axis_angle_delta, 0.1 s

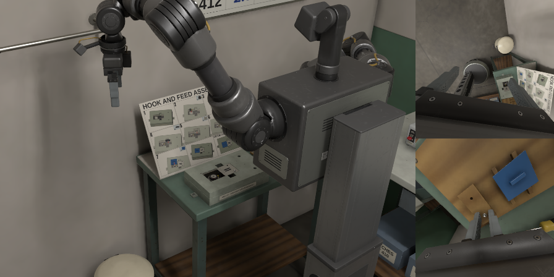R 517 -440 28, 0 0 -100, 40 92 0, 18. L 344 495 548, 0 0 -100, 86 -51 0, 110. Base. Camera -824 1043 1169, 69 -51 -52, -58 -81 2

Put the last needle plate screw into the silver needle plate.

right position: 0.0 0.0 0.0; rotation: -0.38 -0.59 -0.71 0.1; gripper: 1.4
left position: 0.0 0.0 0.0
base: 0.0 0.0 0.0
